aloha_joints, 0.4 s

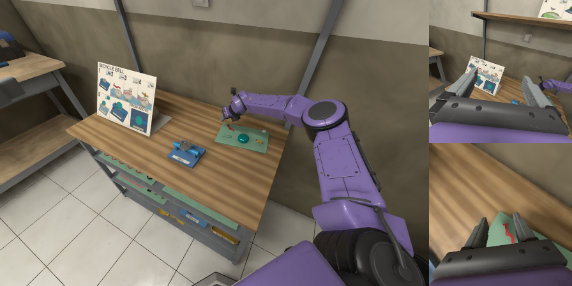R joints 105 41 46 61 93 38 14, 740 -403 73, 60 -4 -80, -7 -100 0, 54. L joints 151 79 63 128 -95 -36 -131, 517 200 482, 87 -49 -7, -49 -87 -3, 94. Torso joints 694. Base. Head -25 46. Camera 123 -34 611, 63 -30 -72, -43 -90 0
[2.641, 1.385, 1.092, 2.228, -1.666, -0.633, -2.291, 1.00, 1.838, 0.721, 0.811, 1.062, 1.621, 0.658, 0.243, 0.57, 0.694, 0.000, 0.000, 0.000, -0.443, 0.797]

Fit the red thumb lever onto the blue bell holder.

[2.641, 1.385, 1.092, 2.229, -1.665, -0.634, -2.291, 1.00, 1.736, 0.707, 0.845, 0.990, 1.659, 0.598, 0.202, 0.38, 0.694, 0.000, 0.000, 0.000, -0.443, 0.797]
